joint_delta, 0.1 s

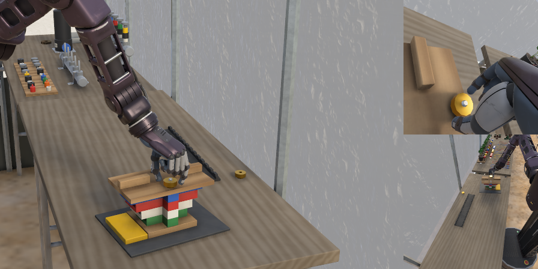R joints -13 124 -46 120 21 -33 139, 308 -511 130, 0 0 -100, 60 -80 0, 23, tips 13 14 105, 13 64 106, 6 37 62, -8 34 55, -18 32 50. Torso joints 707. Base. Camera -357 -1494 676, 57 75 -35, 80 -60 2

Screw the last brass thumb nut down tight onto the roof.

R525506492504528505469499t500500500i500500500m500500500r500500499l500500499 T502 B500500500
